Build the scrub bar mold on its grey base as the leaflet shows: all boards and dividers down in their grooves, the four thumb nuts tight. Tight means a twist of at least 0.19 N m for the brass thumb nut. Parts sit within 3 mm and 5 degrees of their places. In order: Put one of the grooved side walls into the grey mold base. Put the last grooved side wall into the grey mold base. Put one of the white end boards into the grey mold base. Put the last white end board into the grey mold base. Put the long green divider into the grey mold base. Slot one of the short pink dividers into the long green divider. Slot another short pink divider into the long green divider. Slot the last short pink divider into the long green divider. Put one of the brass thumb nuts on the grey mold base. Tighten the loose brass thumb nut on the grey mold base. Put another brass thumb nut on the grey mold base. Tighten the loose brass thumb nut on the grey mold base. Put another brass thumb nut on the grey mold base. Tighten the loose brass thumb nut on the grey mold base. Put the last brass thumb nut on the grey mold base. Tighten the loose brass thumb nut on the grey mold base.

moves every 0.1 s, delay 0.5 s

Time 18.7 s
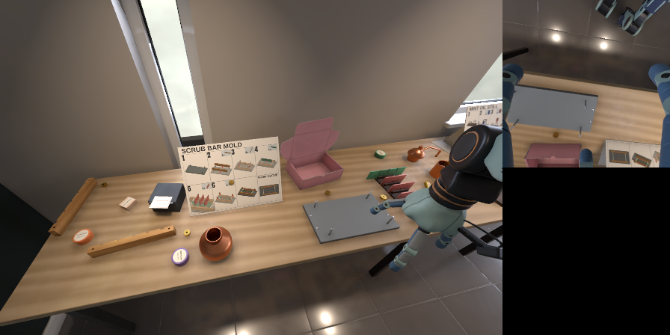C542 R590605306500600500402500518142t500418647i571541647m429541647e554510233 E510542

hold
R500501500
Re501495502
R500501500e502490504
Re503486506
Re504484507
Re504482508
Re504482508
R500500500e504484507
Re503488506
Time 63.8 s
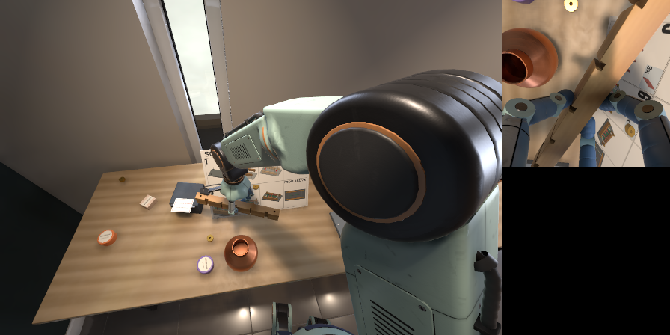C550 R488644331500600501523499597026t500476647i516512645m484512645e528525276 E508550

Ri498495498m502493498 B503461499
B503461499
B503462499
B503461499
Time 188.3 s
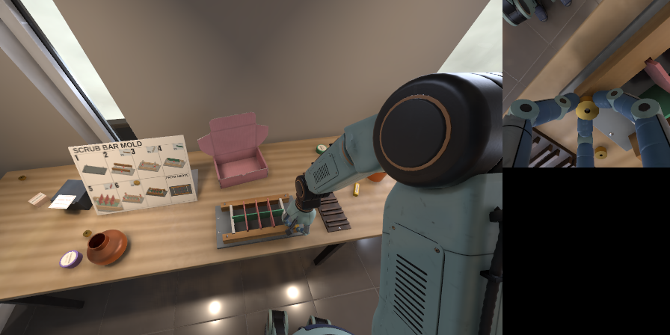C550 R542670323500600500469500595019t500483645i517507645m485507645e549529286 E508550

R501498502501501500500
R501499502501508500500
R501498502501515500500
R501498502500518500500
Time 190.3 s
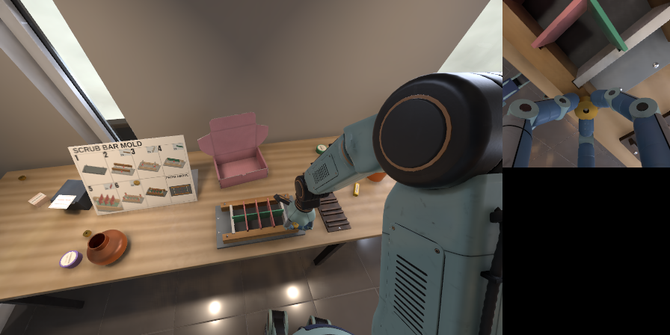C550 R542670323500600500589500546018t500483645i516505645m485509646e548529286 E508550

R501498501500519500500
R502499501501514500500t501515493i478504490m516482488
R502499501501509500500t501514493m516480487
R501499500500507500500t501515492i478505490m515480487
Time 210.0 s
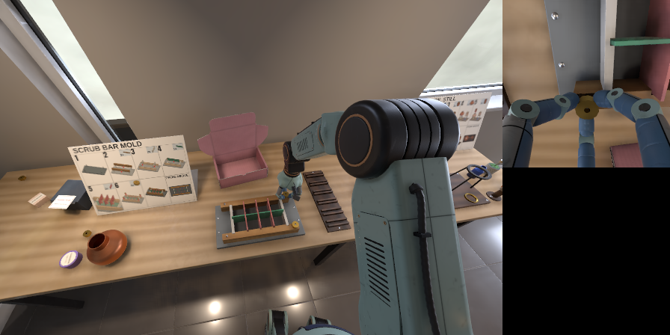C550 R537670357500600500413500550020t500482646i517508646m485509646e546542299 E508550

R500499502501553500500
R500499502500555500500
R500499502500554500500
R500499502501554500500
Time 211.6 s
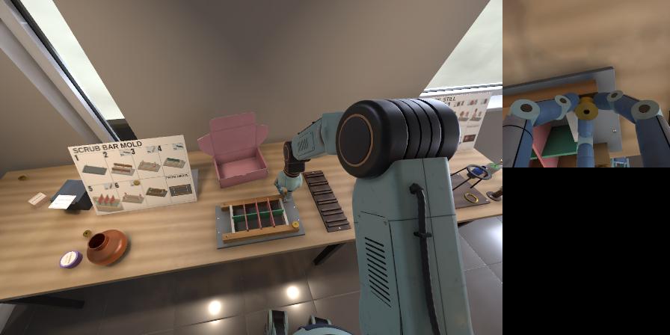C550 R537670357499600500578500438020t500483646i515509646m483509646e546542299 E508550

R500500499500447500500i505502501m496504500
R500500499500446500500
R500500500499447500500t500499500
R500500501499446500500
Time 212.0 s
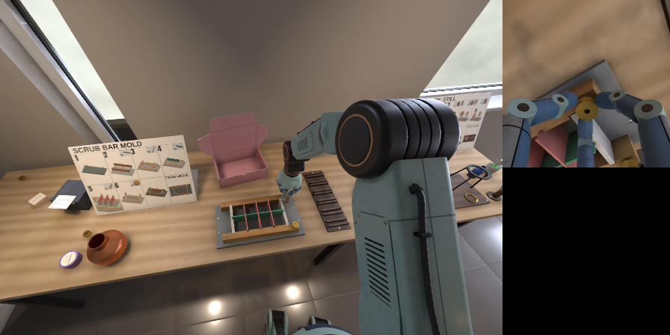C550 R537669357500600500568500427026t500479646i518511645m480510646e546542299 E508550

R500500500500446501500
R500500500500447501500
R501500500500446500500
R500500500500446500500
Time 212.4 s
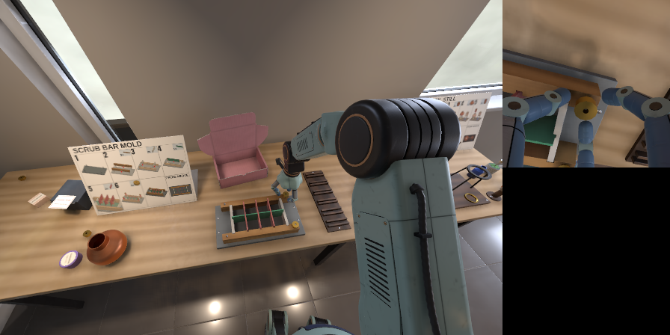C550 R537669357500600500600500500041t500471647i524514646m474514646e546542298 E508550

R500500500500447500500
R500500500500446500500
R500500500499446500500
R500500500499447500500
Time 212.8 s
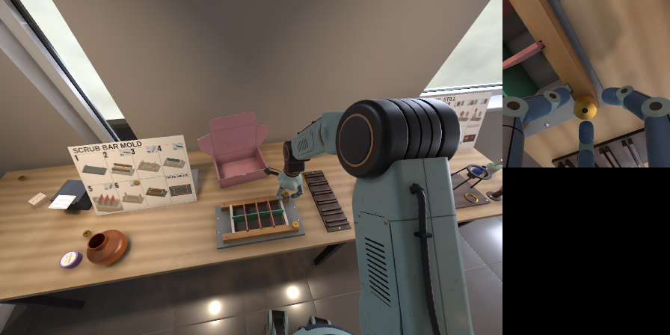C550 R537669357500600500567500574042t500471647i525514646m475515646e546542299 E508550

R500500500500447500500
R500500500500447500500
R500500500500446500500
R500500500500447500500
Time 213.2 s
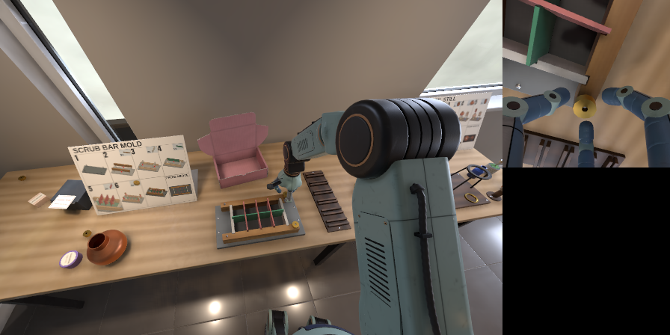C550 R537669357500600500491500600042t500471647i525514646m475515646e546542299 E508550

R500500500500446500500
R500500500500446500500
R500500500500446500500
R500500500500446500500
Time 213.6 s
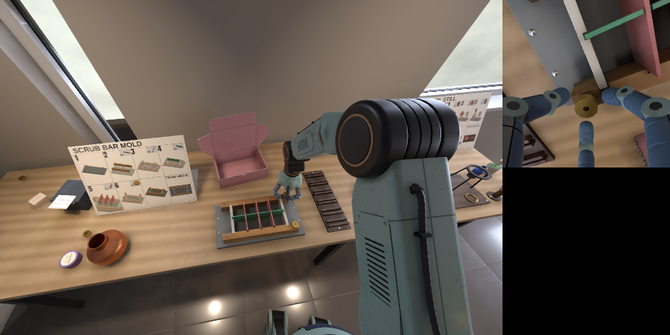C550 R537669357500600500421500562042t500471647i525514646m475515646e546542299 E508550

R500500500500446500500
R500500500500447500500t500506500i496498500m504498500
R500500500500447500500t500512500i491495500m509495500
R500500500500450500500t500512500i491495500m509495500
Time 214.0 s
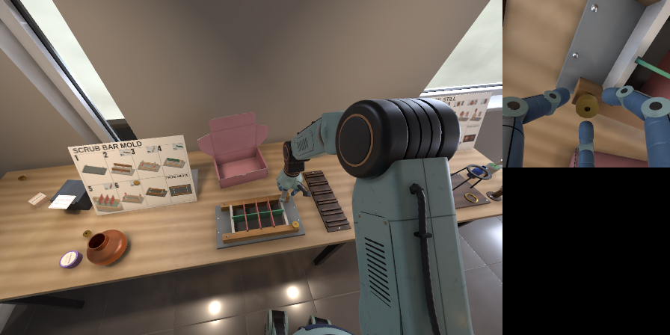C550 R537669357500600500401500484042t500471647i525514646m475515646e546542299 E508550

R500500500500469500500t500510500i490494500m510494500
R500500500500489500500t500505500i496498500m504498500
Rt500502499i498498499m501499499
Rt500506497i493495496m507496496
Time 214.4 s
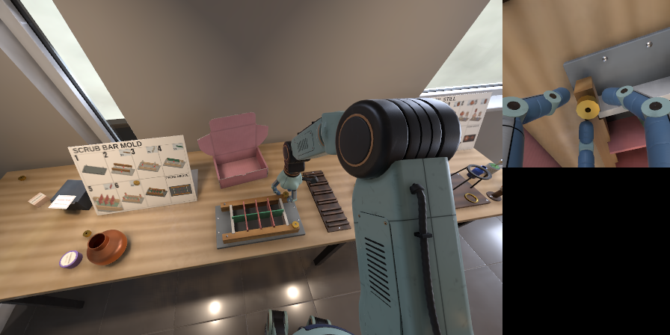C550 R537669357500600500445500417040t500472647i524514646m475514646e546542299 E508550

R500500500500504500500t500508495i490493494m510495494
R500500500500523500500t500508496i491494495m510495495
R500500500500543500500m509495496
R500499500500552500500i490495495
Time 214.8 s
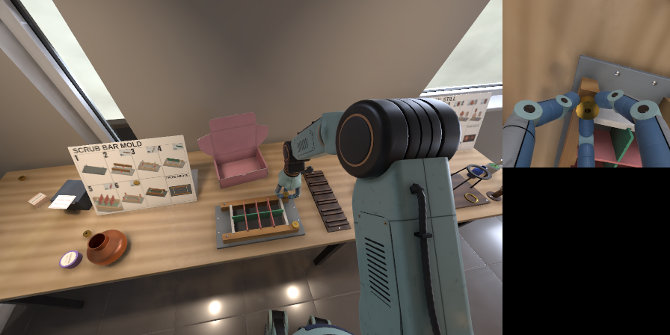C550 R537669357500600500489500401021t500483648i516510647m483510647e546542298 E508550

R499500500500554500500t500509496i488495494m509493495
R499500500500554500500t500510495i486495493m510492494
R499499500500555500500t500511495i485495493m511491494
R499499501500553500500
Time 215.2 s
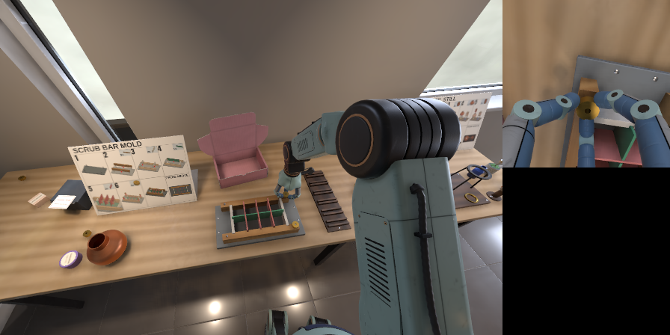C550 R537669357500600500475500403020t500483646i516509646m484510646e546542298 E508550

R499500501500554500500m510492494
R499500501501554500500
R499499501501555500500
R499499502500554500500
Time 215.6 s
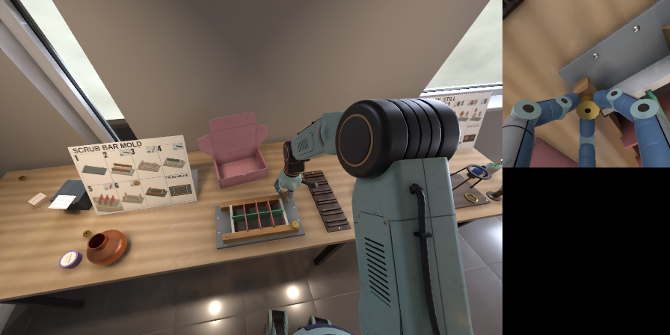C550 R537670357500600500412500452019t500483646i517508646m485510646e546542299 E508550

R499500502500554500500
R499500502500554500500
R499499502501554500500i485497493m510492495
R500500503501554500500
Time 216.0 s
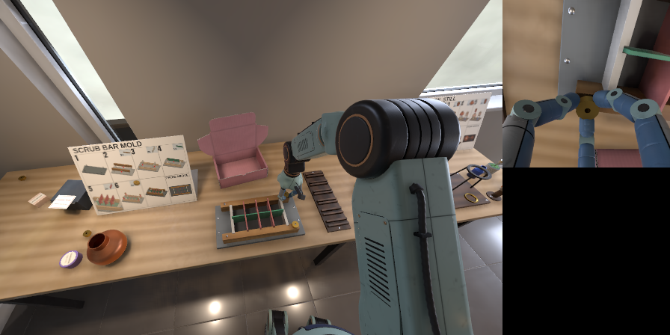C550 R537670357500600500405500531019t500483646i517508646m485509646e546542299 E508550

R500500503501554500500
R500499502500553500500
R500500502500554500500
R501500502501554500500
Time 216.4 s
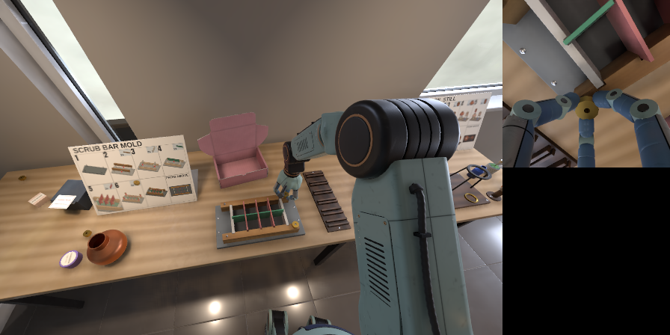C550 R537670356500600499458501591019t500483647i516507646m485509646e546542299 E508550

R501500502501553500500
R501500502500554500500
R501500501500554500500i488496494m512492493
R501500501501554499500
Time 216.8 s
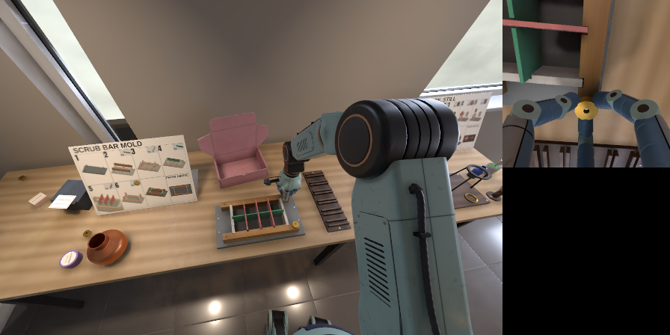C550 R537670356500600499538501593019t500483647i515508646m484508646e546542299 E508550

R501500501500553499500
R501500501500554500500
R501500500501553500500t500509496i491497496m510494495
R501500500500554499500t500503499i497499499m504498499
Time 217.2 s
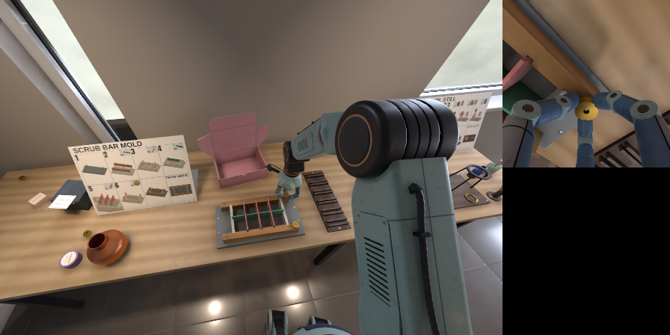C550 R537670357499600499593501536019t500483647i515508646m483508646e546542299 E508550

R500500500500547500500t500499500i501500500m499500500
R500500500500508500500t500496500i503501500m497501500
R500500500500468500500t500494500i504502500m496501500
R500500500500449500500t500487500i509506500m491506500
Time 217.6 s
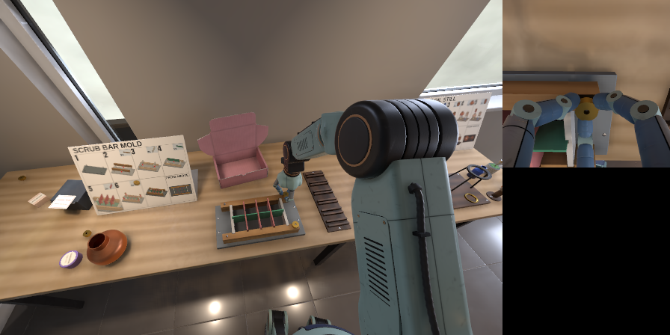C550 R537670357499600500589500455019t500483646i514509646m483508646e546542299 E508550

R500500500500447500500t500491500i508505500m493505500
R500500500500446500500m496503500
R500500500500445500500m500501500
R500500500500445500500i501500501
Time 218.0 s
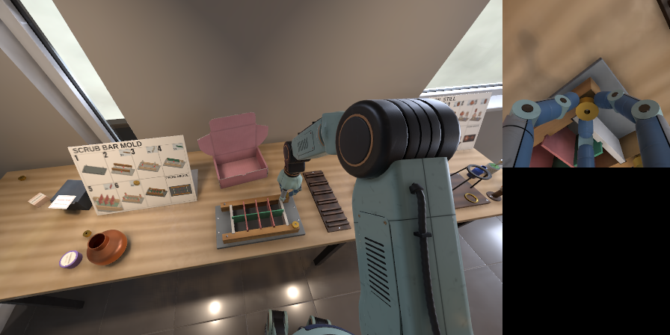C550 R537670357499600500555500416023t500481647i517509646m481510647e546542299 E508550

R500500500500446500500
R500500500500447500500
R500500500499446500500
R500500500499447500500
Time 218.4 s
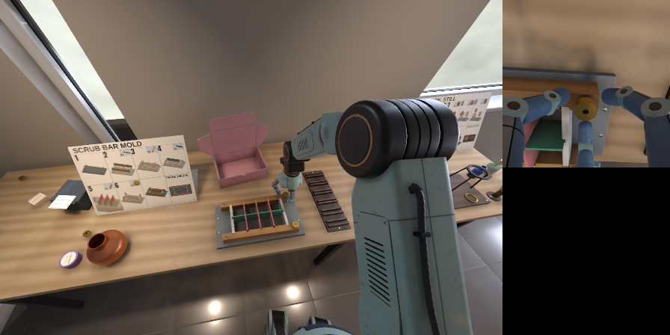C550 R537670357500600500598500480043t500471647i525514646m474514647e546542299 E508550

R500500500500446501500
R500500500500446501500
R500500500500447500500
R500500500500446500500
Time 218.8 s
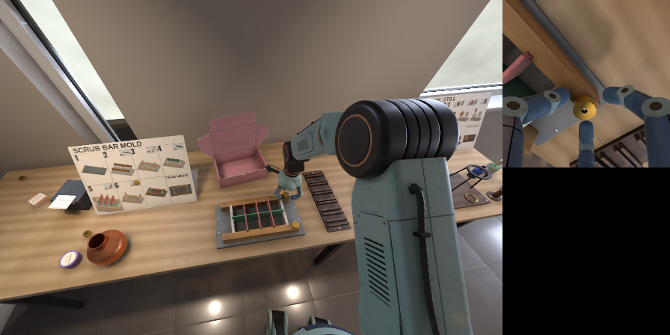C550 R537670357500600500581500559043t500471647i526515647m475515647e546542299 E508550

R500500500500446500500
R500500500500446500500
R500500500500446500500
R500500500500447500500
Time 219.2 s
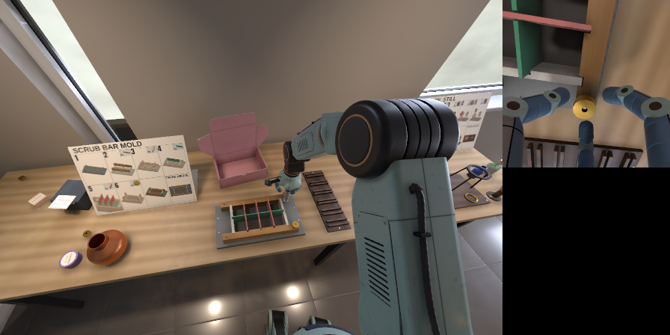C550 R537670357500600500512500599043t500471647i526515647m475515647e546542299 E508550

R500500500500447500500
R500500500500446500500
R500500500500445500500
R500500500500446500500
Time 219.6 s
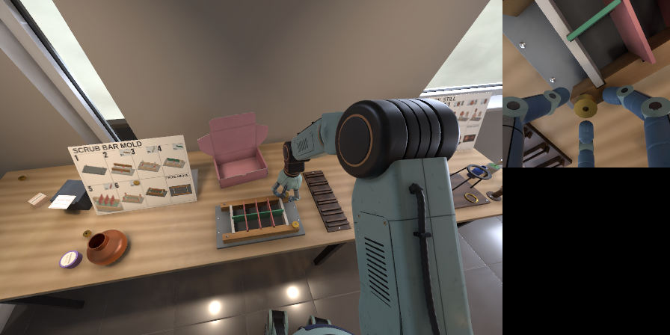C550 R537670357500600500435500576043t500471647i526515647m475515647e546542299 E508550

R500500500500447500500
R500500500500447500500
R500500500500446500500t500506500i494497500m505497500
R500500500500446500500t500512500i489494500m510494500
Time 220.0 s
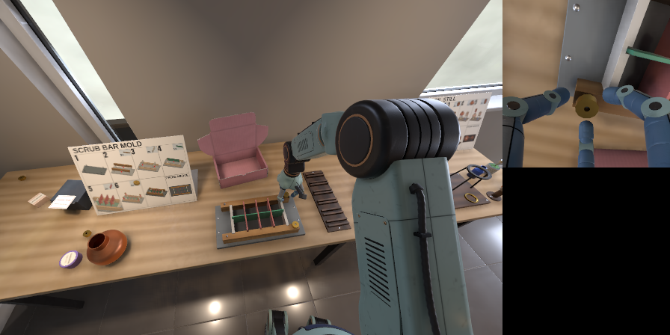C550 R537670357500600500400500504043t500471647i526515647m475515647e546542299 E508550

R500500500500449500500t500512500i489494500m510494500
R500500500500469500500t500509500m508496500
R500500500500489500500t500503498i494497497m505498498
Rt500506496i490493494m509495495
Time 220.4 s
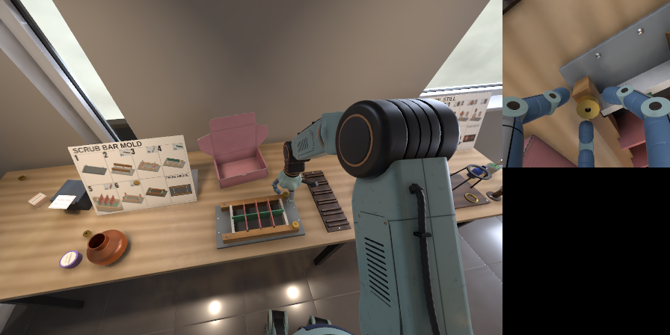C550 R537670357500600500429500430043t500471647i526515647m475515647e546542299 E508550

Rt500509495i486491491m514493492
R500500500501504500500m513494493
R500499500501523500500i487492493
R500499500500543500500
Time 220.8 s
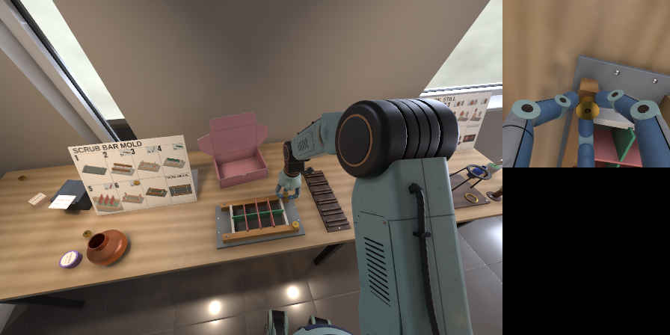C550 R537670357500600500488500401022t500482647i517510648m483509647e546542299 E508550

R500499501500553500500
R500499501500555500500
R500499500500553500500
R499499500500554500500
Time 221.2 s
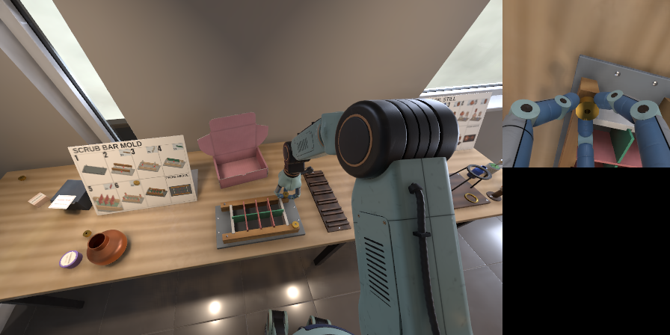C550 R537670357500600500488500401019t500483646i516509646m484508646e546542299 E508550

R499499501500554500500
R499499501500553500500
R499499501500554500500i485495493m510493495
R499500501500554500500
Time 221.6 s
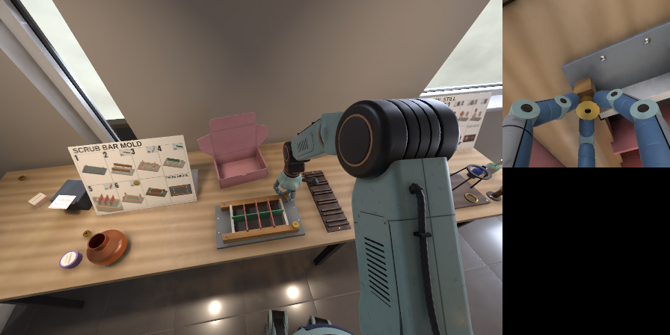C550 R537670357500600500424500434020t500483646i517508647m485509646e546542299 E508550

R499500501500554500500
R499499501501555500500
R499499501501554500500
R500500502500554500500
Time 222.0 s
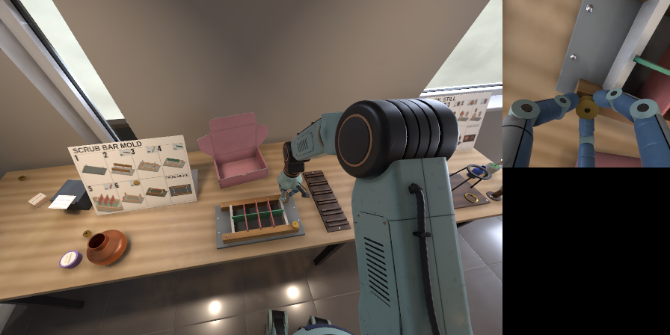C550 R537670357500600500401500510020t500482646i517507647m485509646e546542299 E508550

R500500502500554500500t500510495i486496493
R500499502501554500500
R500500502501554500500
R500500502500555500500
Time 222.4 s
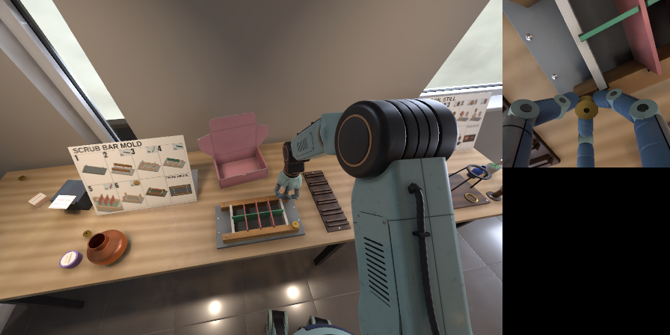C550 R537670357500600500440500580020t500482646i516508646m485508646e545542299 E508550

R500499502500554500500
R500499502501554500500
R500500501501553500500i488496494m512495493
R500500501500554500500
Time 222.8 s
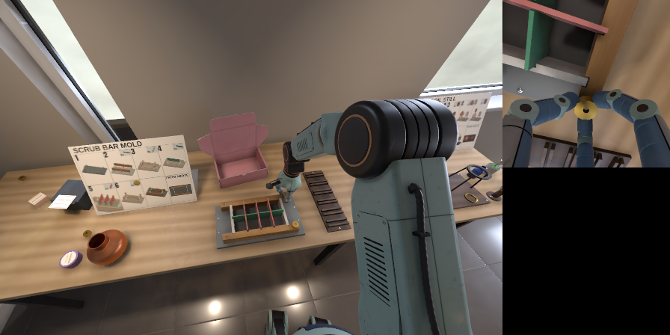C550 R537670357500600500518500598020t500481646i516508646m484507646e546542299 E508550

R501499501500555500500
R501499501500554499500
R500499501501554499500
R500499501501554500500t500507497i491496496m510496496
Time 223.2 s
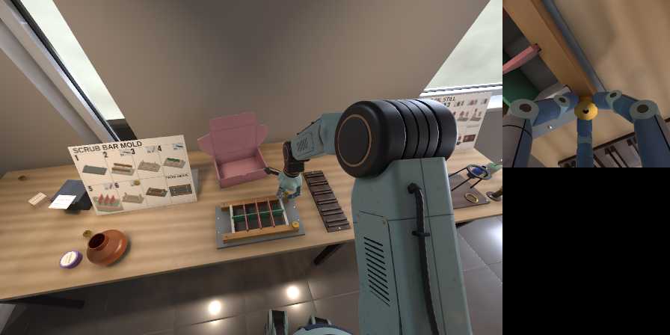C550 R537670357500600500585500553020t500482646i515508646m483507646e546542299 E508550

R501499501500553500500t500502500i497498499m504498499
R501499500500546500500t500498500i501500500m499500500
R500500500500508500500t500496500i503501500m497501500
R500500500500468500500t500494499i504503499m496501499
